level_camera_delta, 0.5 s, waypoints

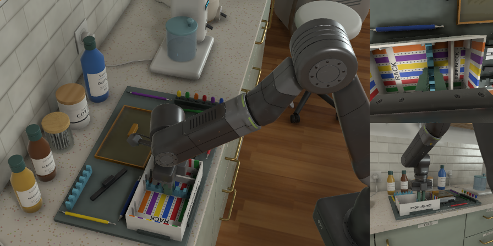R -37 968 751, -1 100 2, 26 -1 96, 11. Base. Camera 1007, 0 70 71, 100 0 0

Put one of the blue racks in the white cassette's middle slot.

R500501500500500500515 B500500500
